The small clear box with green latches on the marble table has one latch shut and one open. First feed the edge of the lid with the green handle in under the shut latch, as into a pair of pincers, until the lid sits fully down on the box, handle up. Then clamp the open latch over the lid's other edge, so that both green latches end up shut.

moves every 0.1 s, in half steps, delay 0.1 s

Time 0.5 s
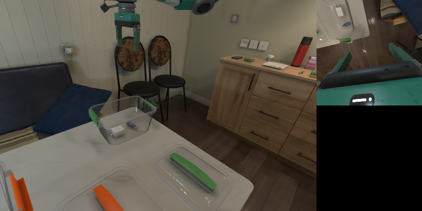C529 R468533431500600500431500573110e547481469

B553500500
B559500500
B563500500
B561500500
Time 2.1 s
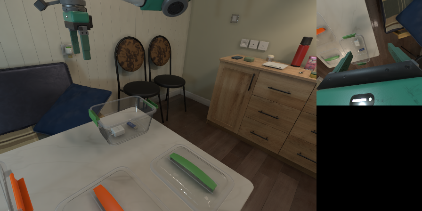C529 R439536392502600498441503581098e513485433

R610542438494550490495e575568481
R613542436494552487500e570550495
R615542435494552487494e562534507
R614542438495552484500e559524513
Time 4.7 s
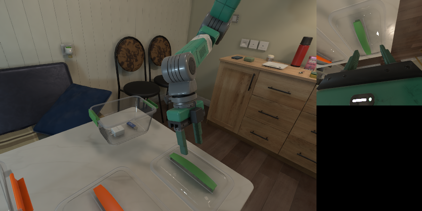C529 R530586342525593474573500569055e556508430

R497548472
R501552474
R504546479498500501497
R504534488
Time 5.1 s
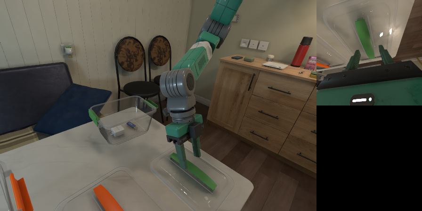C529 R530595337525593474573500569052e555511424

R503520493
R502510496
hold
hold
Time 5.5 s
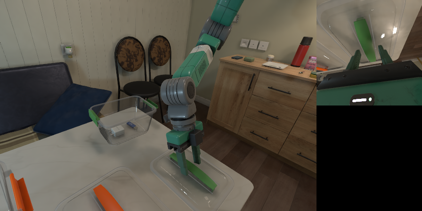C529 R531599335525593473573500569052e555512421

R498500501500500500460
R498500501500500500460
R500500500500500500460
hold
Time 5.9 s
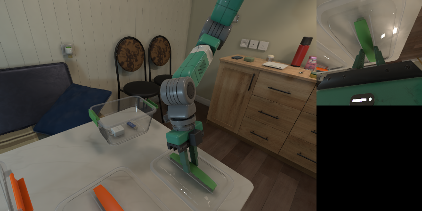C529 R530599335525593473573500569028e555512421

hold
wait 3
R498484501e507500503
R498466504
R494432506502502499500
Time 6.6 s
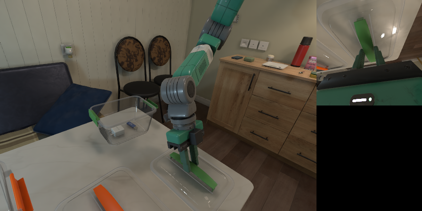C529 R530597335525593473573500569028e555512421

R492404507502504499500
R491380508502504499500e501486529
R491370508502504499500e504490523
R489364509502506499500e502492515
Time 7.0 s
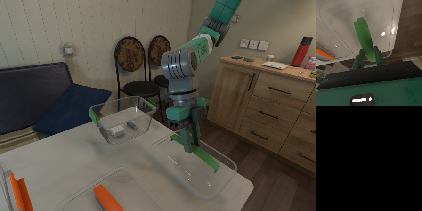C529 R529578337524593474574500567028e555510427

R483364515504510500500e485488518
R470374527507522500500e476484522
R453384542512536500500e464478529
R438414556513552499500e480482526
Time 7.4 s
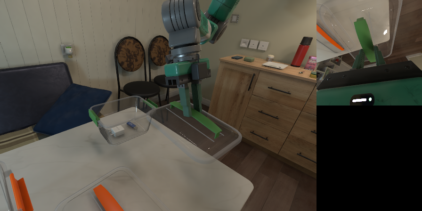C529 R524552341520594474581498558028e554507431

R427442565514562501500e503490517
R423470570514568501500e524498509
R423490570513568502500e530502503
R421500571511568503500
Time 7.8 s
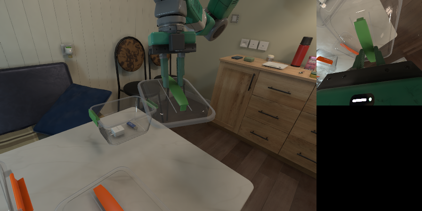C529 R511541353510597477598495520028e553505435

R421504574509570504500
R421504571508570505500
R423504570506570506500
R421504571502570508500
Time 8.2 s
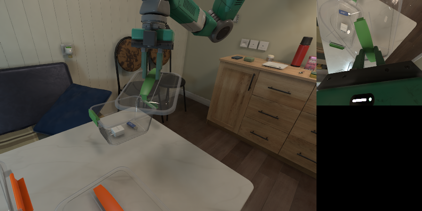C529 R495542367498598480596497473028e559506435

R421504571500568507500e522520470
R425504566497566507500e519526454
R433504559497560507500e513526452
R451504546499544505500
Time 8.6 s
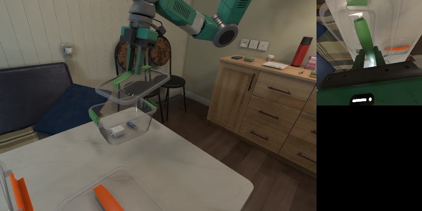C529 R481542380486598483575499434028e563510429

R467502531499530505500
R483502515
hold
hold
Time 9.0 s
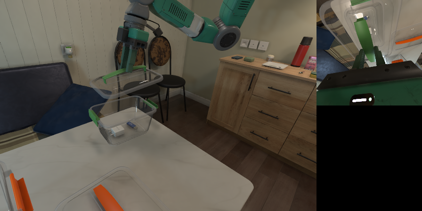C529 R475543386480597485562500422028e564512424

hold
R500510500
R501524502
R504546502
R505562504501500497500
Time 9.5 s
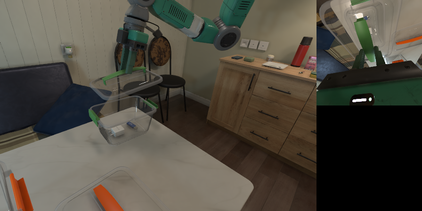C529 R475545386480597485562501422028e564512424

R505572504
R501572502
R498560497499502503500
R491542493498502504500
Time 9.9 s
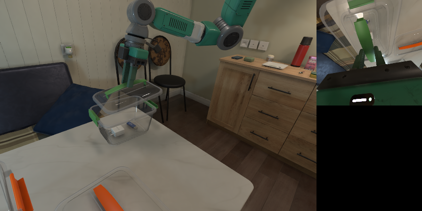C529 R476558387482597485562500422028e567511425

R489528490496500505500
R488520491494500506500
R494518494493500509500
R501520502493500509500
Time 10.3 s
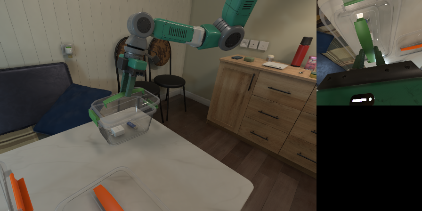C529 R474565385479596483562500421028e567512425

R506522506493500511500
R506524506492500510500
R507520503493500509500
R504516502494500506518
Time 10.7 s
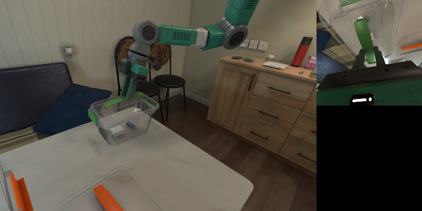C529 R474570385472594479562500421028e572510427

R504510502
hold
hold
hold
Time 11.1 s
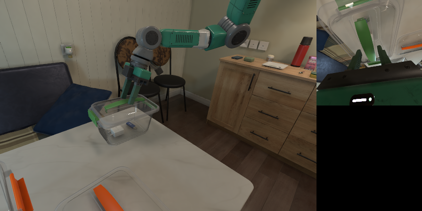C529 R475572386470592476562500421046e574510428

hold
R501490502501498502503
R505476504503496501516
R511456510507486500500
R509444511513474499511
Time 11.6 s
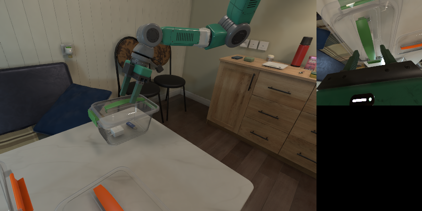C529 R475569386470592477563501423062e574509429

R490456503523452496500
R468480489534434491509
R452498478536422486500
R451506476535418481509
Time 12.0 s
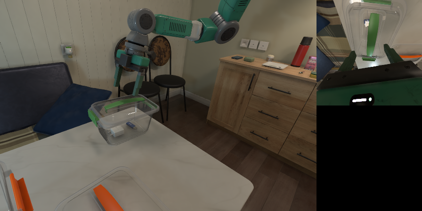C529 R473562386480597485586510450082e565507434

R450510479532418479500e350462499
R449510477528418476509e350448495
R448508475522418475500e351442482
R448506475518418473507e360440465
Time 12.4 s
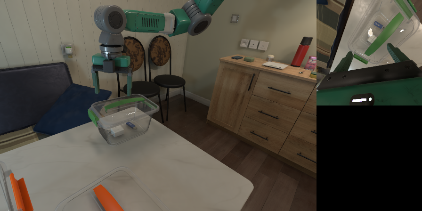C529 R463564382500600500600500505100e536500434

R451504476515422470500e372442451
R457502479510432470503e395448442
R467502485506448475500
R479502489502466485500
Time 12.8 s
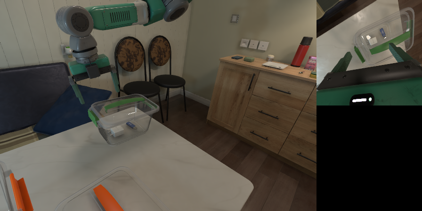C529 R454565378517598514583478552110e511489425

R491502496500484493500
hold
hold
R500500500
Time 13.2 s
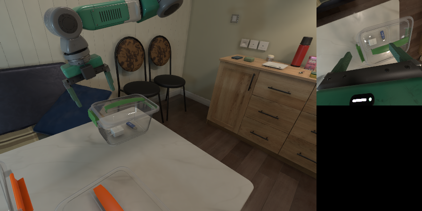C529 R452565377520597516576474560110e505486420

hold
R500506500
R504516502
R507530503
R510544505
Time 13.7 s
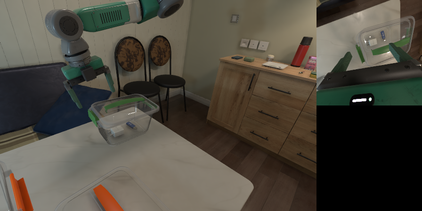C529 R452567377520597516576474560110e505487419

R510550505
R510546505
R506536506
R504528502e500504493
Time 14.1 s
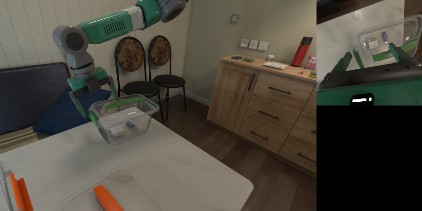C529 R454576378520597516576474560110e507490417

R503524501e498500492
R500522500
R499524498499500503491
R498524497
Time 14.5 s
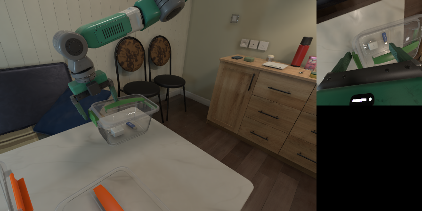C529 R454578379523596518575471559110e506489415

R494524494496500505483
R492524491496500505500
R491526489495500508484
R491526489495500508500
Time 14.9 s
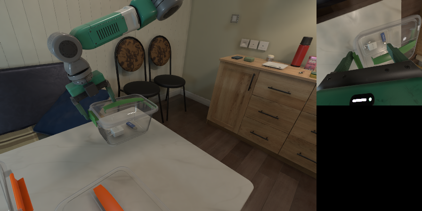C529 R453578378527594521574466558095e504488411

R495528491493500509489
R498530492
R499530494493500511500
hold
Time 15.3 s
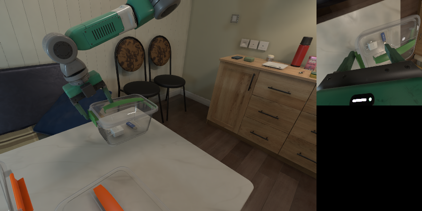C529 R452578378529593522573464557087e502487408

hold
R502524496492500510510
R503518498
R507510500
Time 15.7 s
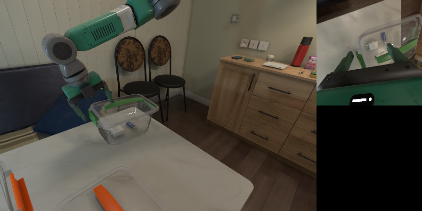C529 R452579377528593522573464557099e501488407

R507506500492500510503
R504502500495500508500
R500496500496500505505
R503494501498500504500
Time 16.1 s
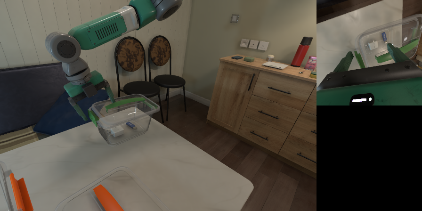C529 R453578377526594521574467558106e503488410

R506494506498500504503
R510498508
R509502507
R505502504
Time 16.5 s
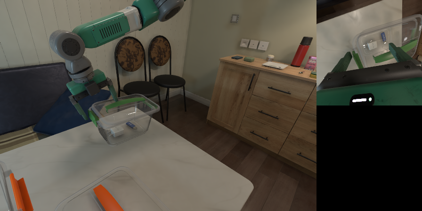C529 R454578378524595520575469559109e505489413

hold
hold
hold
R502510499498500501497
R503518501498500504489
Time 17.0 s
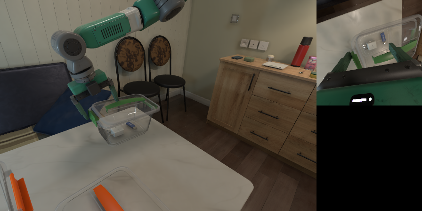C529 R455578379524595520575469559109e506489414

R503526501496500505500
R504534500496500505488
R503538498498500501500
R502542496502500499484
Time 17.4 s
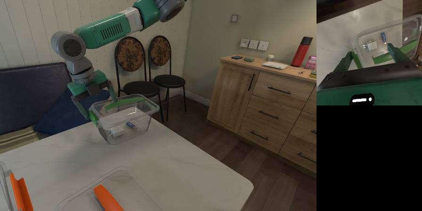C529 R454578378525595519575469559100e506489413

R502542496502500499500
R501538495500500500487
R501536495498500504500
R500532493
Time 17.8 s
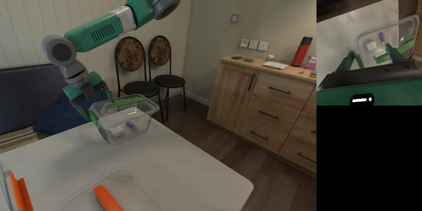C529 R453579378532591525572460557091e501488405

hold
hold
hold
hold
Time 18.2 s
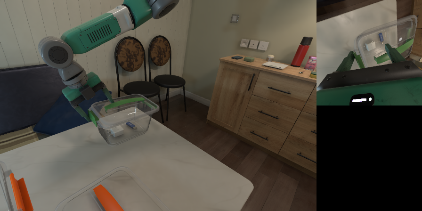C529 R453579378534590526571457556089e500487402

hold
hold
hold
hold
R500532493
hold
hold
hold
hold
R500530493491500512504
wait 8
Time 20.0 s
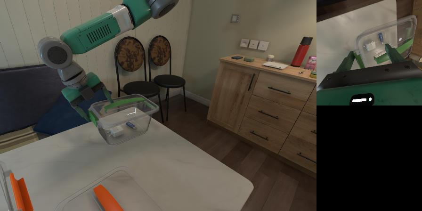C529 R453579378534590527571457556089e500487401

hold
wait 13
R503524498489500513510
R504516500489500513511
R505512501488500514500
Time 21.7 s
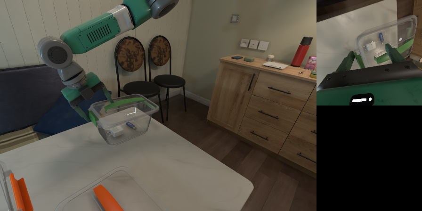C529 R453579377533591526571458556099e500487402

R504504502489500513503e520508549
R501500502
R499494498493500509504
R502492499
